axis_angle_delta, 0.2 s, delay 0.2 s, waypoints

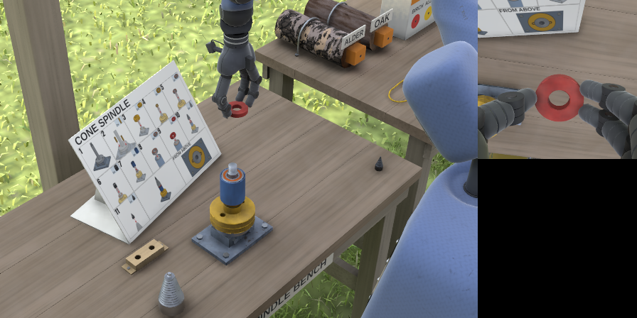R 807 -265 241, 0 0 -100, 9 -100 0, 48, tips 0 -35 176, 15 35 178, -15 36 178. Base. Camera -255 856 1297, 53 -57 -62, -73 -69 1

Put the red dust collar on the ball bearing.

position: -6.1 7.9 3.0; rotation: 0.96 -0.03 0.28 0.6; gripper: 3.3; thumb: 0.0 1.7 -0.5; index: 0.0 -1.4 -0.3; middle: 0.0 -1.5 -0.3
base: 0.0 0.0 0.1
